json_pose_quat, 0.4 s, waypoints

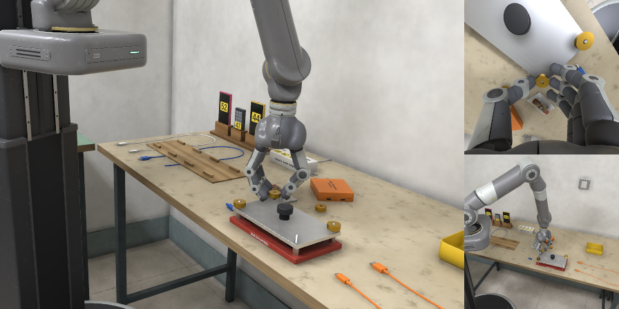R 515 162 65, 0 0 -100, -98 -21 0, 25, tips 0 -24 175, 30 23 177, 0 25 178, -30 22 177. Base. Camera 874 -800 458, -42 86 -30, 89 46 5
{"arm": {"position": [0.515, 0.162, 0.065], "rotation": [0.000, 0.778, -0.628, 0.000], "gripper": 0.025, "thumb": [0.000, -0.024, 0.175], "index": [0.030, 0.023, 0.177], "middle": [0.000, 0.025, 0.178], "ring": [-0.030, 0.022, 0.177]}, "base": [0.000, 0.000, 0.000]}

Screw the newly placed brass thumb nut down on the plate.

{"arm": {"position": [0.514, 0.160, 0.065], "rotation": [0.000, 0.524, -0.852, 0.000], "gripper": 0.008, "thumb": [0.000, -0.016, 0.173], "index": [0.030, 0.021, 0.177], "middle": [0.000, 0.019, 0.177], "ring": [-0.030, 0.020, 0.177]}}
